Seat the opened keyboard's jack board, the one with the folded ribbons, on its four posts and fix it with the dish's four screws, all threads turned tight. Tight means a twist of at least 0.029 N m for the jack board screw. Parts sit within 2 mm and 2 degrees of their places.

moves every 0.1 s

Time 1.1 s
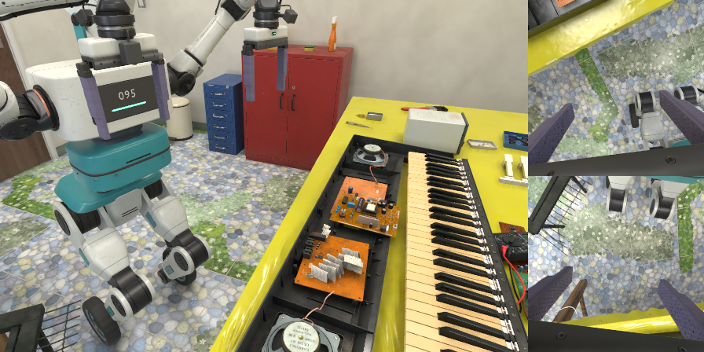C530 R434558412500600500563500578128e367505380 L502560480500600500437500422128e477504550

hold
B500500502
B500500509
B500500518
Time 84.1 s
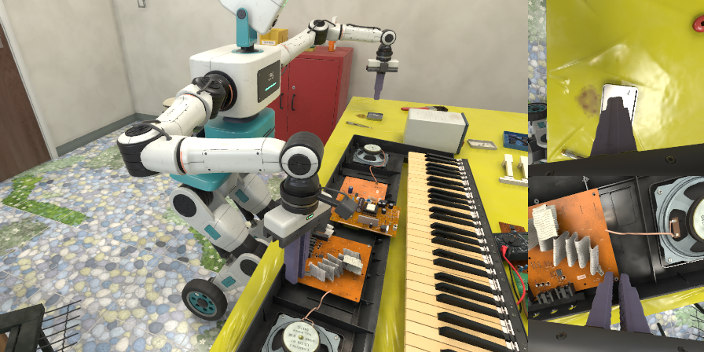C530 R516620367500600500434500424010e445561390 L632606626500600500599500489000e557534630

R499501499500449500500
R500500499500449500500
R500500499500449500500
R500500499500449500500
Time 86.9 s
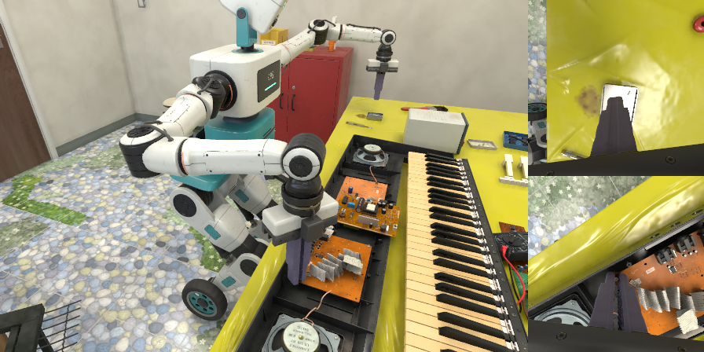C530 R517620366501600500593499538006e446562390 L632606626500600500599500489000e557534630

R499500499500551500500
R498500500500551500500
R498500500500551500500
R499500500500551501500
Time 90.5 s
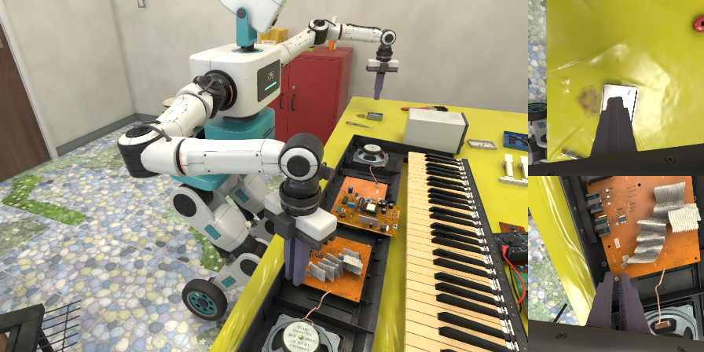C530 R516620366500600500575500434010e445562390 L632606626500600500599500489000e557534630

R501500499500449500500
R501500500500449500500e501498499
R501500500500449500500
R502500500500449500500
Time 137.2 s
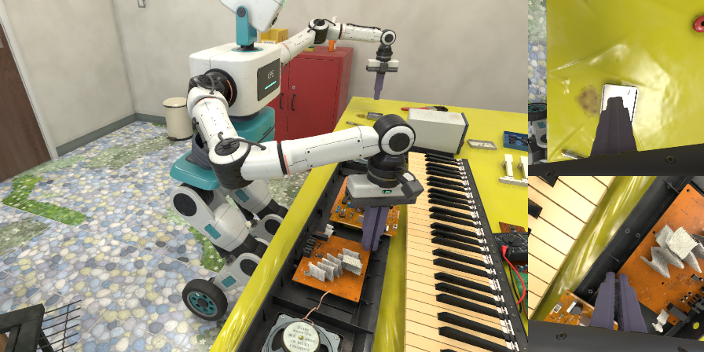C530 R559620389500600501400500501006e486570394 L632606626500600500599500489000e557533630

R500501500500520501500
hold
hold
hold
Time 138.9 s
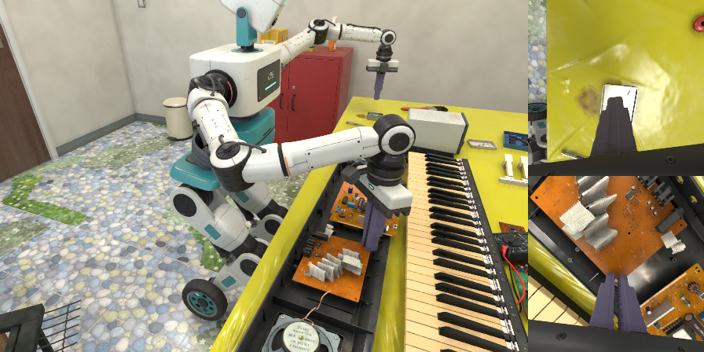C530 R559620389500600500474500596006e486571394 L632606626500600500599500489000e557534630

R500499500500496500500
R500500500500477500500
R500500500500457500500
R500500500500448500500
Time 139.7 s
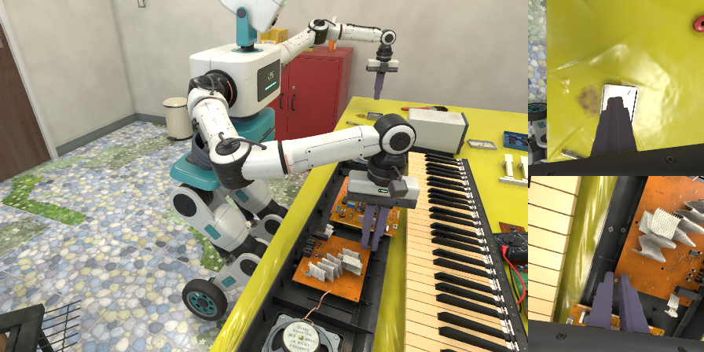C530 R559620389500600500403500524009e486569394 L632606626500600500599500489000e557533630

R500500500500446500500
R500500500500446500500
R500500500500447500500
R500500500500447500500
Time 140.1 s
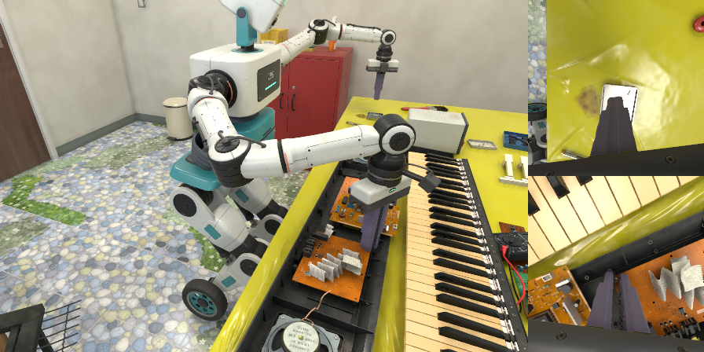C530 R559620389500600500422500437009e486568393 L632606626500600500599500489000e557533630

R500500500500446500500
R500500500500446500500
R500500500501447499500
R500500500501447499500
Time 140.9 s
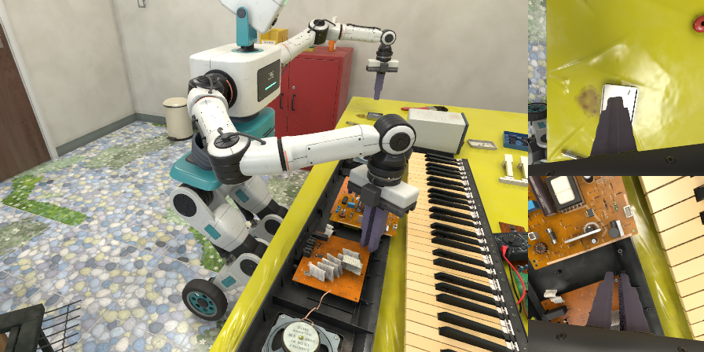C530 R559620389500600501560501420009e485567393 L632606626500600500599500489000e557533630

R500500500500450500500
R500501500500469500500
R500502500500489500500
hold
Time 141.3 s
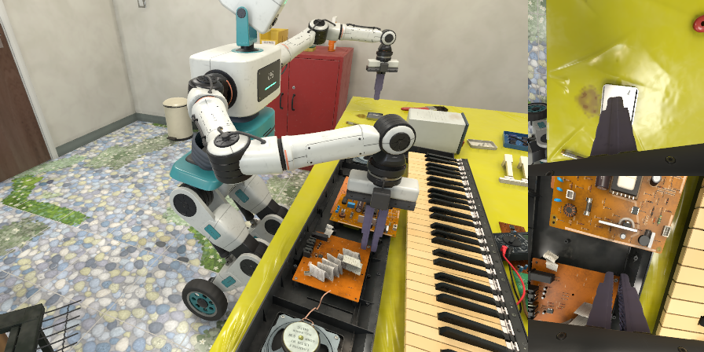C530 R559620389500600500594500467009e485566393 L632606626500600500599500489000e557533630

hold
R500501500500501500491
hold
hold
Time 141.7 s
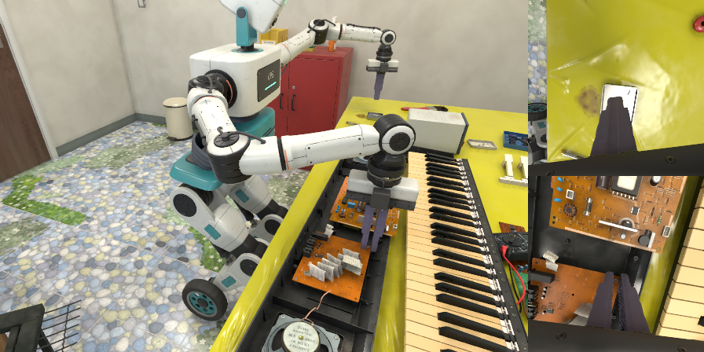C530 R559620389500600500594500467009e485566393 L632606626500600500599500489000e557533630

hold
hold
hold
R500501500500503500500
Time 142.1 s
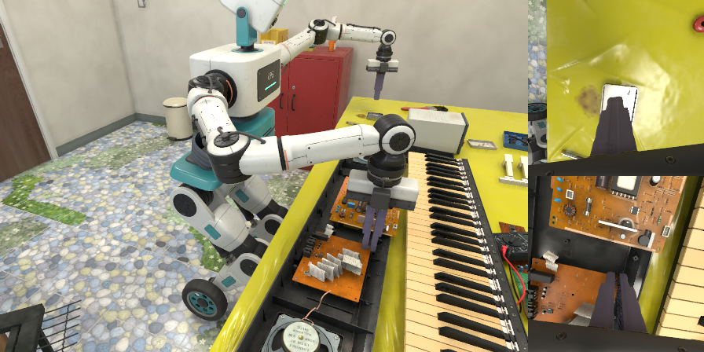C530 R559620389500600500594500466006e485566393 L632606626500600500599500489000e557534630

R500501500500518500500
R500501500500533500500
R500501500500540500500
R500501500500542500500
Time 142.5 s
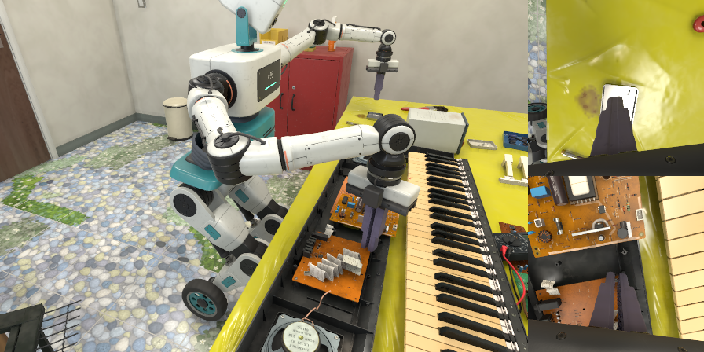C530 R559620389500600500572500431006e485567393 L632606626500600500599500489000e557534630

R500501500501542500500
R500501500500541500500
R500501500500541500500
R500501500500539500500
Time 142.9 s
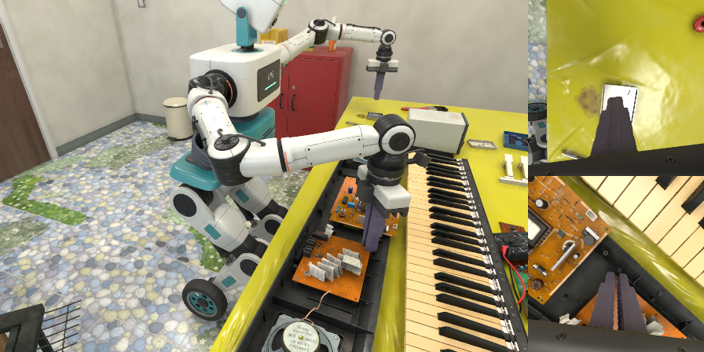C530 R559620389500600500517500402006e485568393 L632606626500600500599500489000e557534630

R500501500500524501500
R499501500500508501500
hold
hold
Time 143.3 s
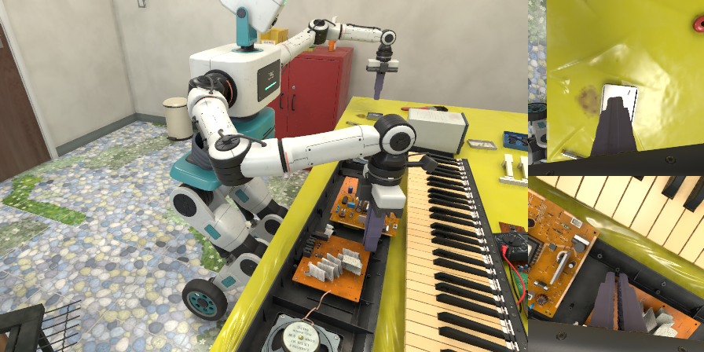C530 R559620389500600500496500400006e486568393 L632606626500600500599500489000e557534630

R499501500501500500510 L501504499500506500510
R500501500501500500505 L502509497500514500500
R500501500500500500500 L504516494500524500500
R499500500 L505521492500533500500
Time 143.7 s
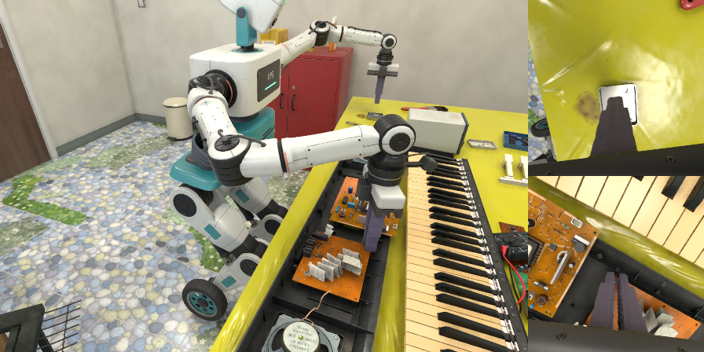C530 R559620389500600500496500400014e486568393 L633611624500600500593500462003e559535629

L506524491500537500500
R500500500 L505523492500536500500
L504518494499528500500
L503512496499518500500
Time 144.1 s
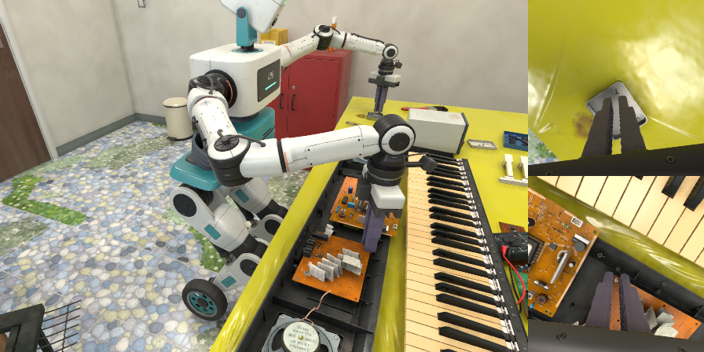C530 R559620389500600500496500400011e485568393 L635620621499600500565500424010e562539627

L502505497500508499500
L501501499500502499500
L500500500500500500500
L500500500
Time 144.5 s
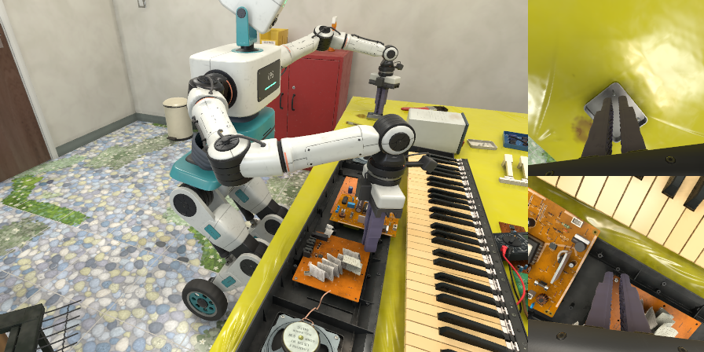C530 R559620389500600500496500400011e485568393 L636621621500600500562500421010e562539627

L500500500
L500501501
L500504501
L500506501
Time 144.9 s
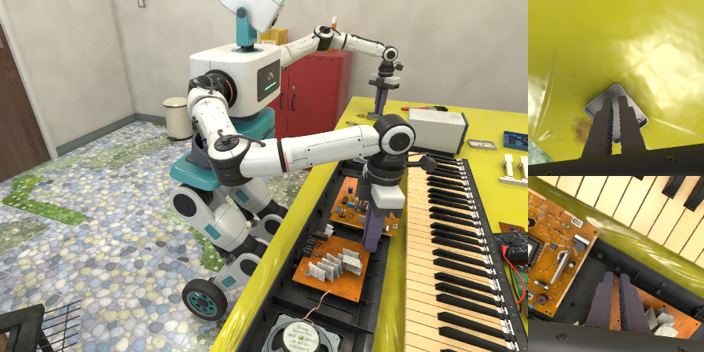C530 R559620389500600500496500400011e485568393 L636622621500600500562500421010e562540627

L499508501
L499508500
L500507500
L500505500e501498498
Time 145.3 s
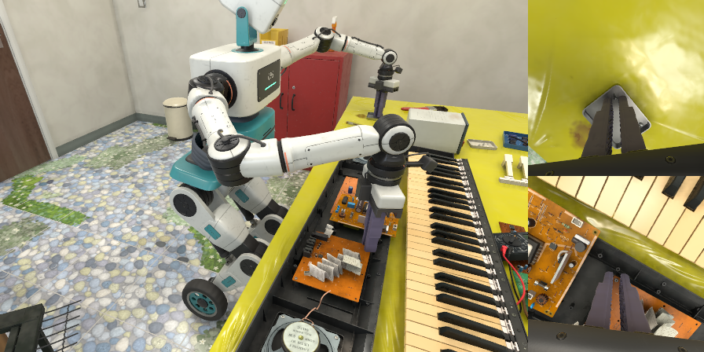C530 R559620389500600500496500400011e485568393 L635626621499600500562500422010e563541627

Le501495497
L500501500
hold
hold
L500501500500500500497
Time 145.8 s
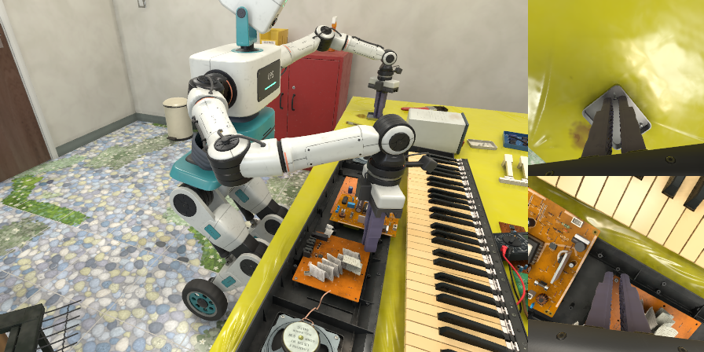C530 R559620389500600500496500400011e485568393 L635626621500600500562500421010e563540626

L500500500
hold
hold
hold
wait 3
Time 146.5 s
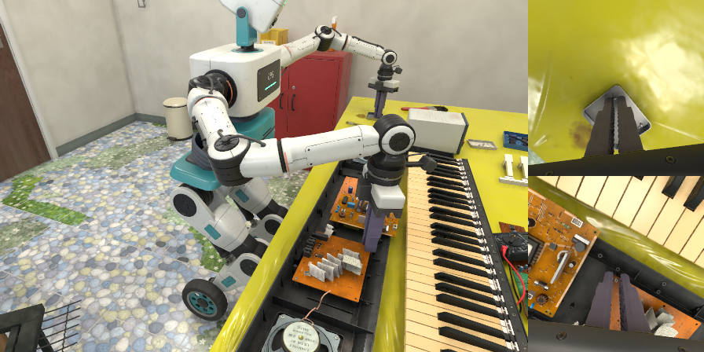C530 R559620389500600500496500400011e485568393 L635626621500600500562500421006e563540626

L500498500
L500496500
L500494500
L499493499
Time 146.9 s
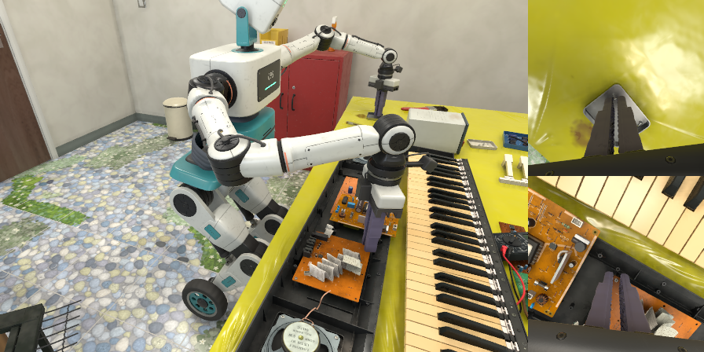C530 R559620389500600500496500400011e485568393 L635624621500600500562500421006e563539626

L493494494
L487498491
L489501492500500499500
L493504495
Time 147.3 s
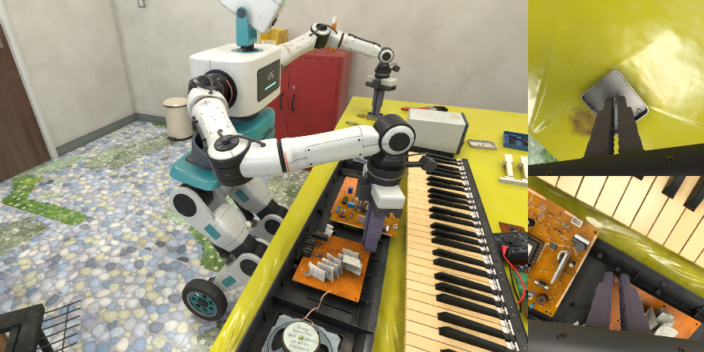C530 R559620389500600500496500400011e485568393 L631623618501600500562500421006e559537630

L497506497
L499506499
L499504500
L500502500
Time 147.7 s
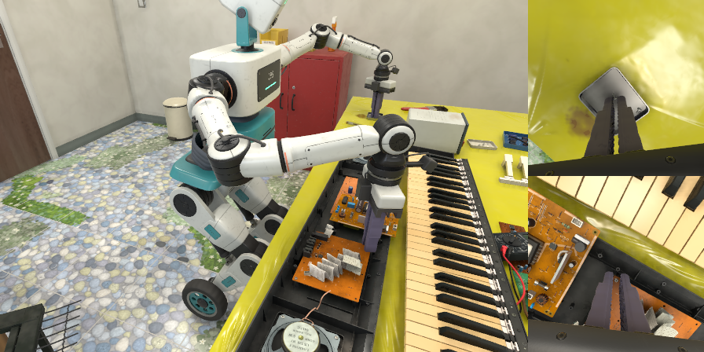C530 R559620389500600500496500400011e485568393 L631625617501600500562500421006e559538630

L500501501
hold
L500500500
hold
L500500500500500500504
hold
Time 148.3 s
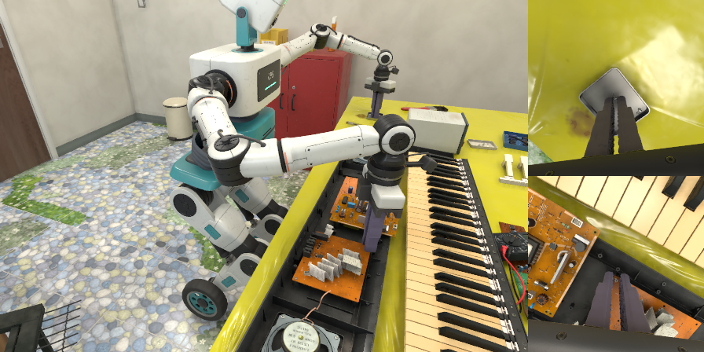C530 R559620389500600500496500400011e485568393 L631625617500600500562500421006e559538630

hold
hold
hold
hold
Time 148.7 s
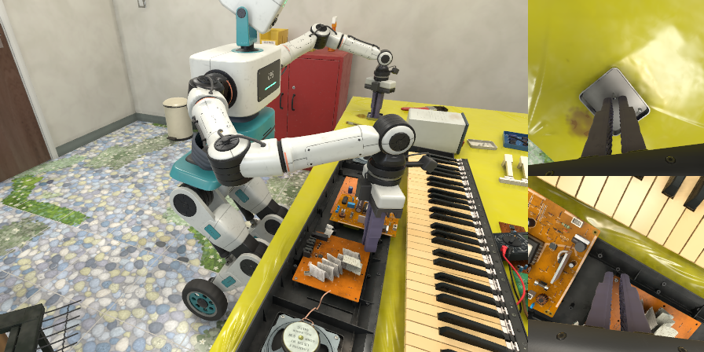C530 R559620389500600500496500400011e485568393 L631625618500600500562500421010e559538630

hold
L500499500
L500497500
L501494501500498500500
L502492502500496500500
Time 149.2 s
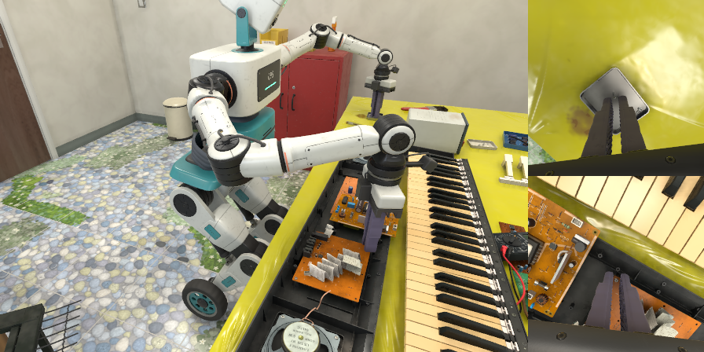C530 R559620389500600500496500400011e485568393 L631624618500600500563500422010e559538630

L506492506500491500500
L509493509500485500500
L509495509500485500500
L507497507500489500500
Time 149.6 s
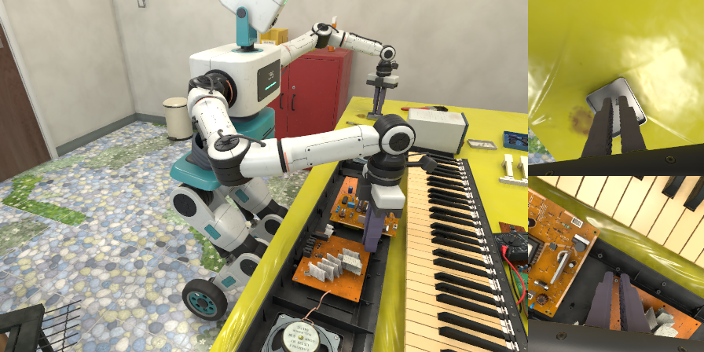C530 R559620389500600500496500400011e485568393 L634621621500600500576500435010e561537628

L503499504500494500500
L501500501
hold
hold
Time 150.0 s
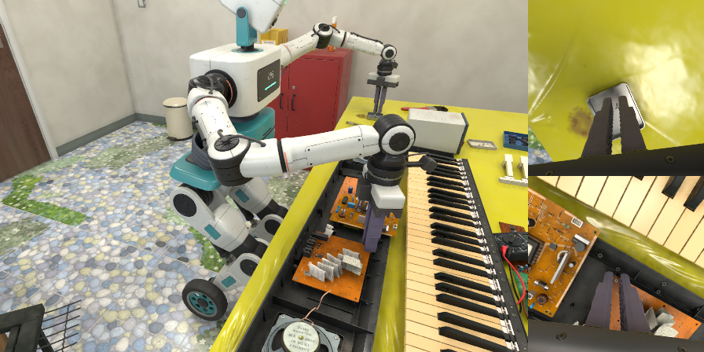C530 R559620389500600500496500400011e485568393 L635621622500600500579500439010e561537627

L500500500500501500490
hold
hold
hold
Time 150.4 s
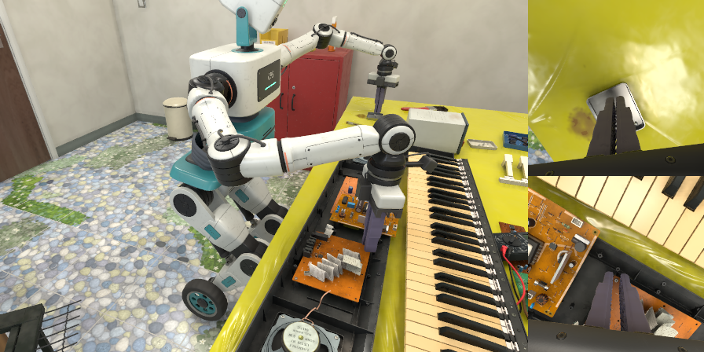C530 R559620389500600500496500400011e485568393 L635621622500600500579500439000e561537627

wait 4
L500500500500500500510
L500500500500500500509
hold
hold
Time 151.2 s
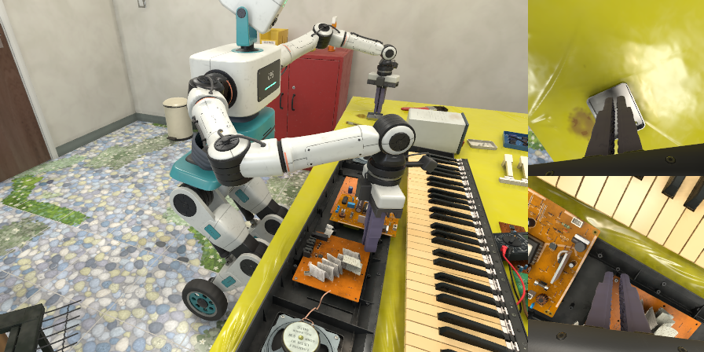C530 R559620389500600500496500400011e485568393 L635621622500600500579500439005e561537627

hold
hold
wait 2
L501502500500501500500
L501504500500502500500
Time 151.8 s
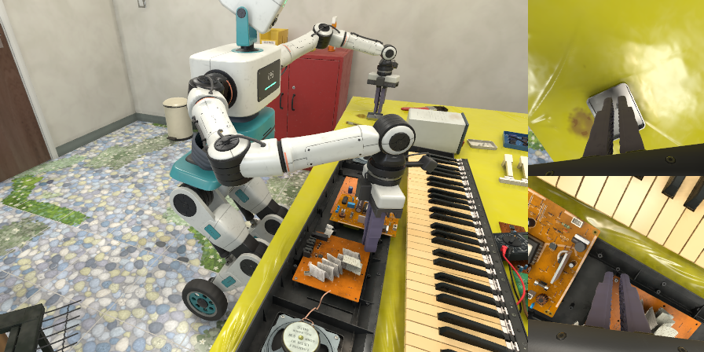C530 R559620389500600500496500400011e485568393 L635621622500600500579500438008e561537627

L501507500500503500500
L500508500
L500508500500501500500
L500508500
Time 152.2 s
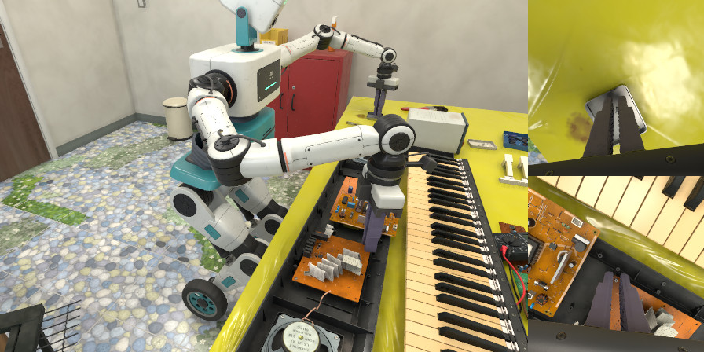C530 R559620389500600500496500400011e485568393 L635624622500600500577500436008e562539627

L500506500
L500503500
hold
hold
L500501500500500501503
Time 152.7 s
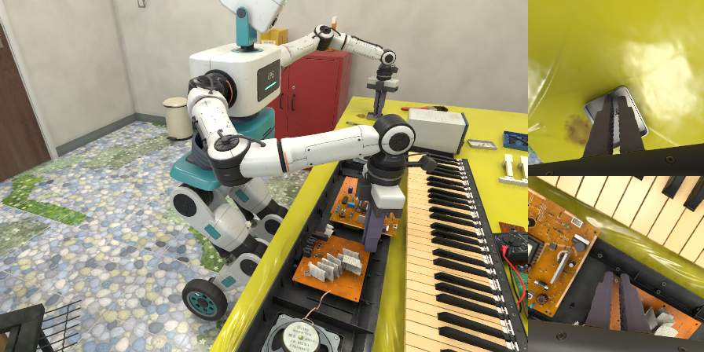C530 R559620389500600500496500400011e485568393 L635626622500600500577500436008e562539627

L500500500500500500503
L500500500500500500503
L500500501500500500503
L500500500500500500495
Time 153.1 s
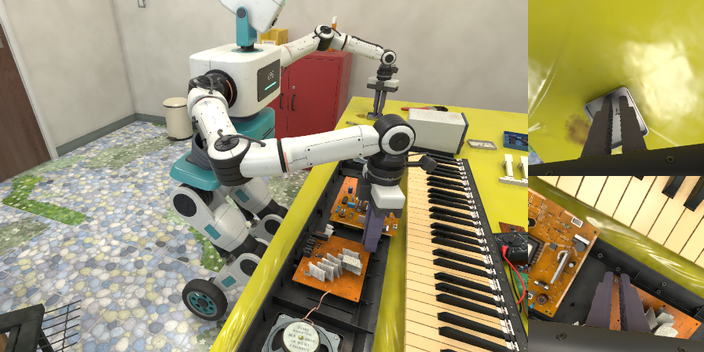C530 R559620389500600500496500400011e485568393 L635626622500600500577500436011e563539626

hold
hold
hold
hold
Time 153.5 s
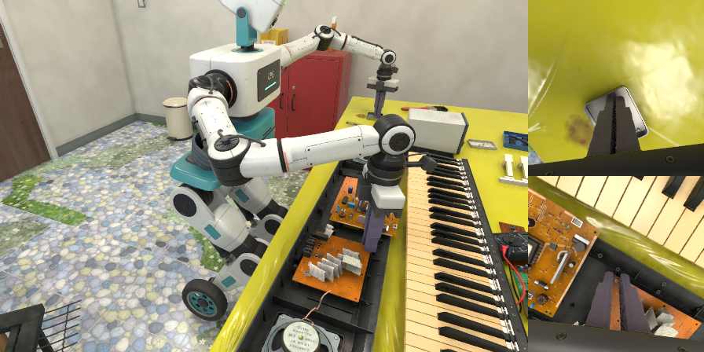C530 R559620389500600500496500400011e485568393 L635626622500600500577500436003e562539627

hold
hold
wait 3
R500496500 L500497500
R500491500 L500491500
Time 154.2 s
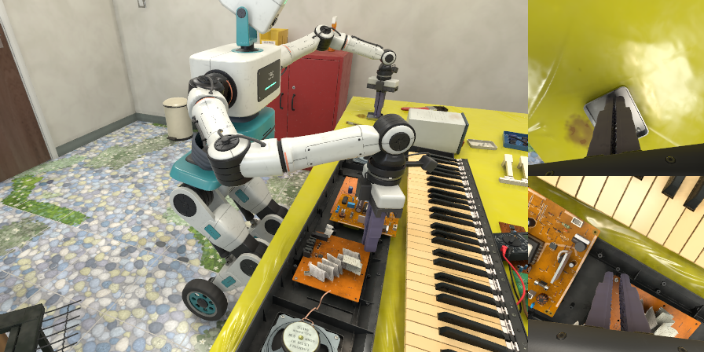C530 R559620389500600500496500400011e485568393 L635625622500600500577500436003e562539627

R500480500 L499480497
R501471502501499500500 L497470492
R504469514502494500500e508481501 L495462485
R509472529504488499500e508475501 L491460478499499501500
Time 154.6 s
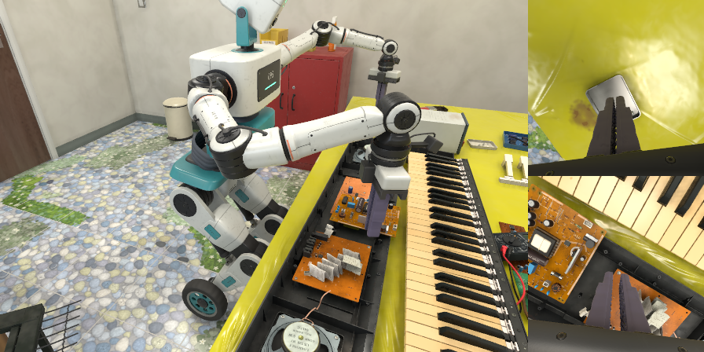C530 R559610390500600502497502400011e487562393 L634615620500600500577500436003e560534627

R514479545507482498500e513482504 L486469464495496501500
R517486557510477497500e518493507 L481483452492493501500e495493504
R519489562510475496500 L478492444490492502500e492496505
R519489562510475495500 L477496441489492503500
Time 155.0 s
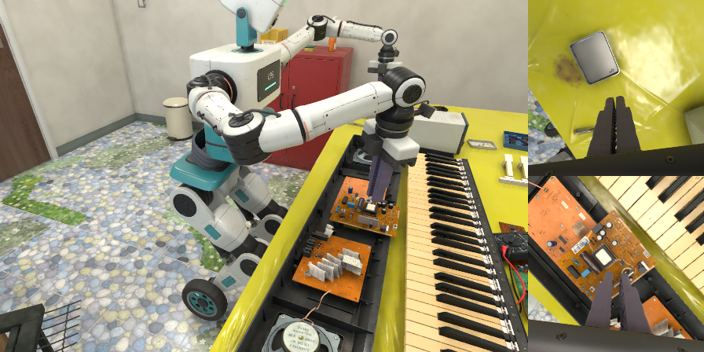C530 R565602411502599513527512405011e494558396 L628604602500600492581496442003e556529629

R518489563511474494500 L476496439489491503500
R518491563510475493500 L476497439489491504500
R519490563510476492500 L477497439488491504500
R519489562510476491500 L477497438488491504500
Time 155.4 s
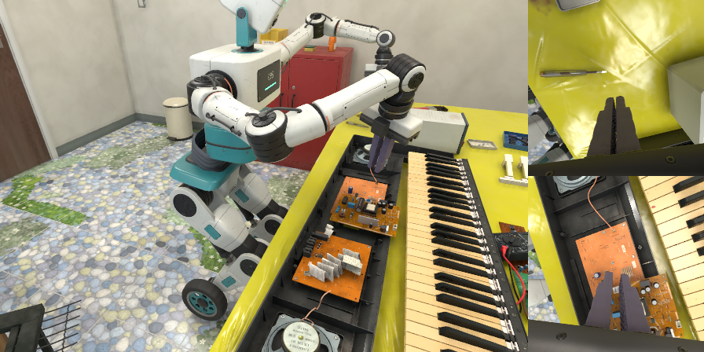C530 R574596443503595530567521428011e505559403 L616602572497597474589491456003e555527629

R519490562510476489500 L476496438488491504500
R519490562510476488500 L476496438488491505500
R519490562510477488500 L477496439488491506500
R519489562509478487500 L477497439488492506500
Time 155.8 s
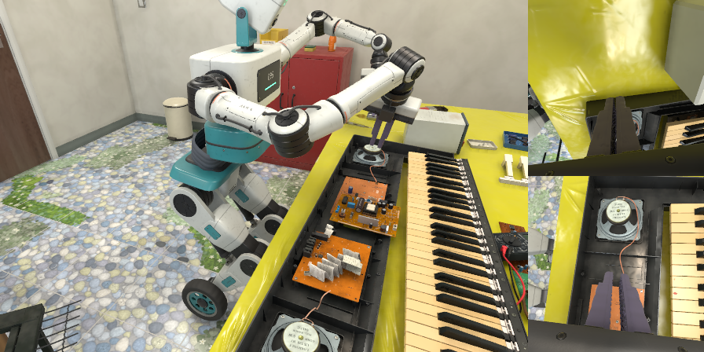C530 R583592470504589545591515461011e516561412 L606600545495591458595491470003e557525625

R518491559509479487500 L477497438488492505500
R516493554508482487500 L477497438489492506500
R511500540506488491500 L477497438489492506500
R506507524503494495500 L478497441489493506500
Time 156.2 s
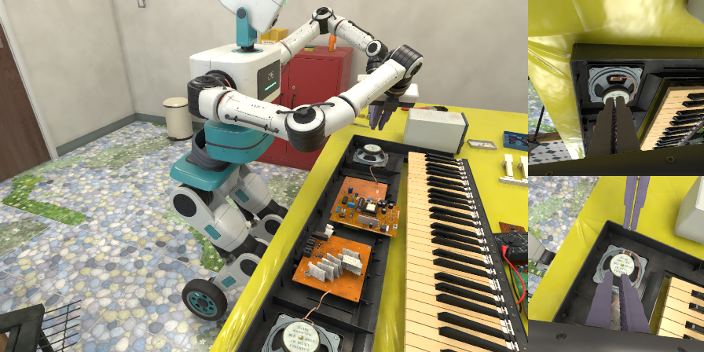C530 R589589493505583556599502488011e525563423 L596599518494583444598496483003e561521616

R503509513 L483497454491494505500e513506485
R501507507 L489498469493496504500e510510494
L495499485e506508498
hold
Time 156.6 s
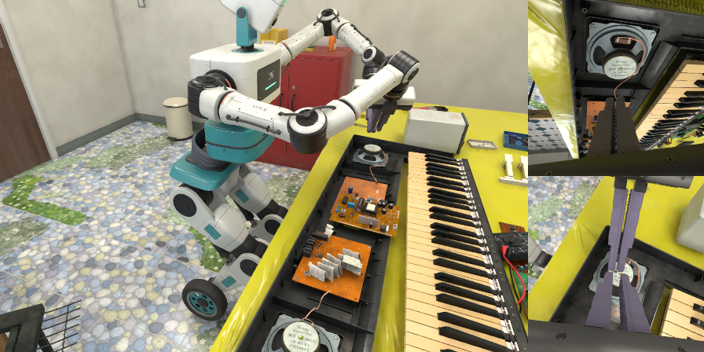C530 R590592497506582557599500490011e526565424 L590598504493577437599500489003e565523612

hold
L500500499
R500501500 L500500499
R500502501
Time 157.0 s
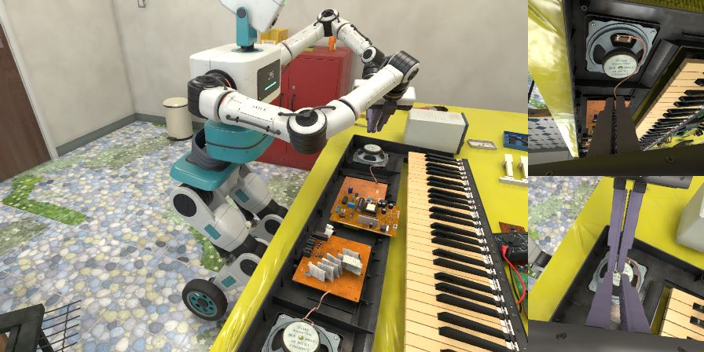C530 R590592497506582557599500489011e525565424 L590598504493577436599500489003e565523612

R500504502
R500506504
R499507505
R499506504
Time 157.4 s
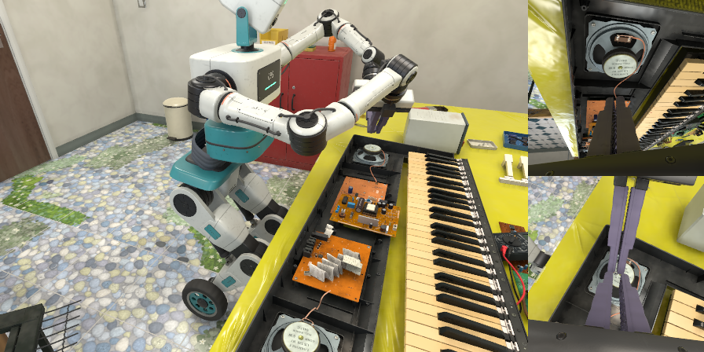C530 R590595499506582557599500489011e526566424 L590598504493577436599500489003e565524612

R500505503
R500503502
R500502502
hold
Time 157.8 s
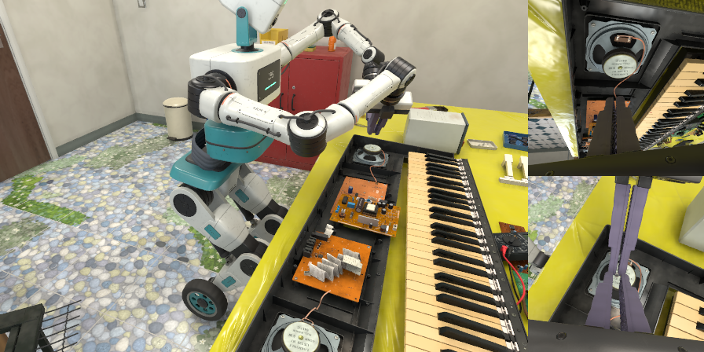C530 R590596500506582557599500489011e526567425 L590598504493577436599500489003e565524612

hold
hold
R500500499
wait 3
R500500500500500500495
hold
hold
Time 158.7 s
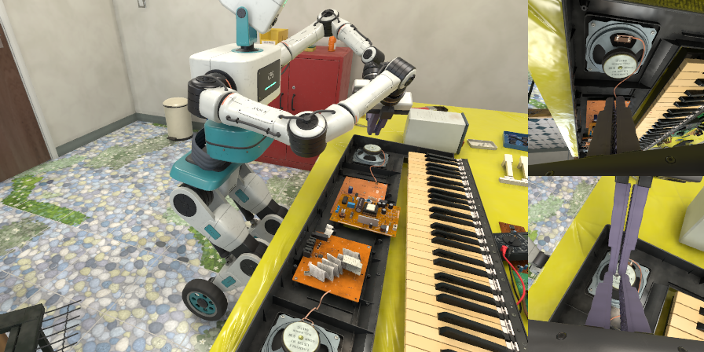C530 R590596500506582557599500489011e526567424 L590598504493577436599500489003e565524612

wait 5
L500500500500500500506
hold
hold
hold
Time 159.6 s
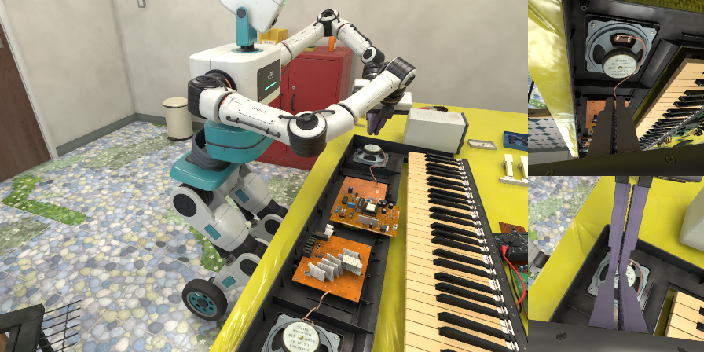C530 R590596500506582557599500489006e526567424 L590598504493577436599500489005e565524612

hold
hold
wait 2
R500498498
R499496495 L501500501
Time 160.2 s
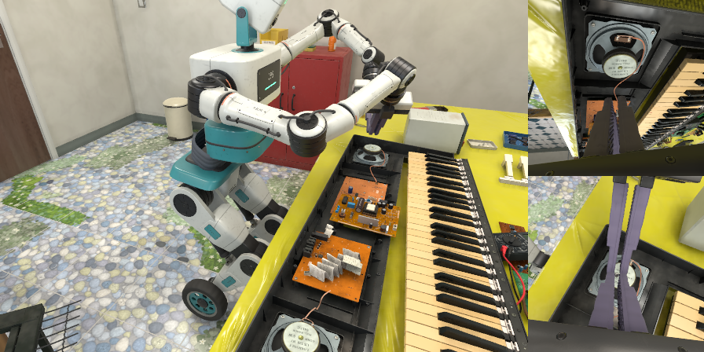C530 R590596499506582557599500489006e526567424 L590598504493577436599500489008e565524612

R497494488499499499500 L502500505
R494494480498498499500 L504500512502500500500
R489497464496496498500 L509500528505500499500
R485501450494494497500 L516500544507500499500
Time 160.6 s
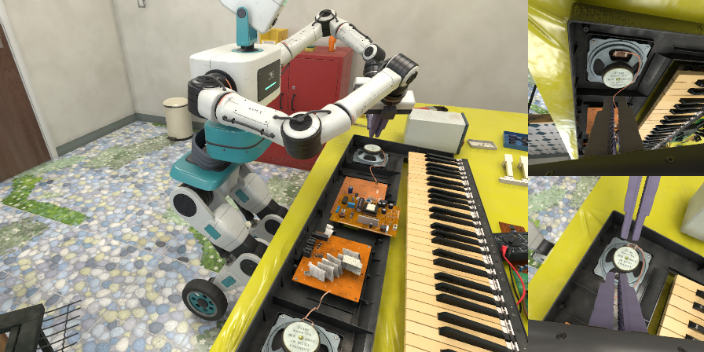C530 R586594486506584553600497494006e522566419 L593598513493580440599500489008e564524615

R482503443493492497500 L519501554509500499500
R481504441492491497500 L520502558510500499500
R481504440492492497500 L520501559510500499500
R481504440492492497500 L521501559511500499500
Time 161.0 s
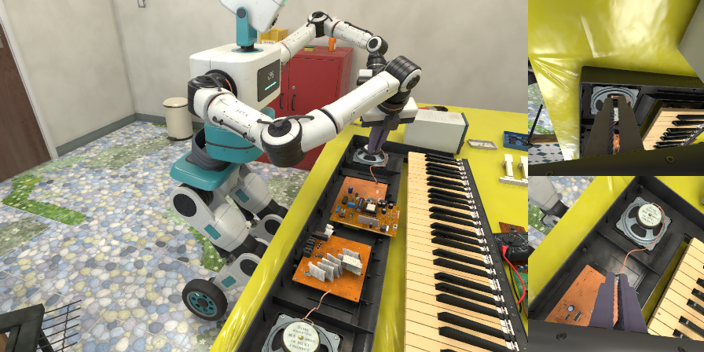C530 R579596464505589545600492505006e511565408 L601598535495586449599500489008e557526626

R481504440492491497500 L521501559511500499500
R481504439492491498500 L521501559511500499500
R481504440492492498500e476492484 L521501560511500499500
R482504440492492498500e476487485 L521502560511500499500
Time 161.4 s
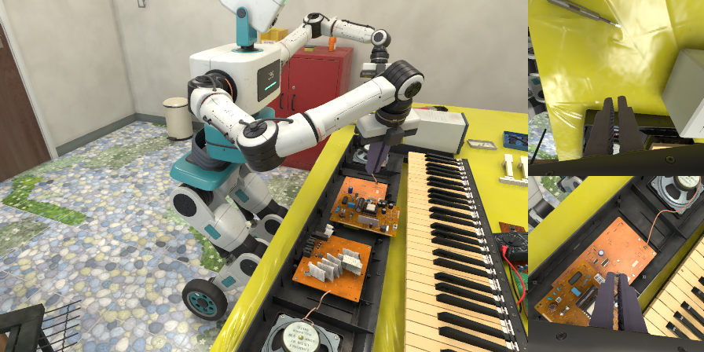C530 R570598433504594534597488521006e500563399 L611598564496593465599500489008e553527631

R481504440492491498500e477488487 L520502560511500499500
R481504440492491499500e480491490 L521501560511500499500
R481504440491491499500e480489491 L521500560511500499500
R481504440491491499500e481489492 L521501560511500499500e501503500
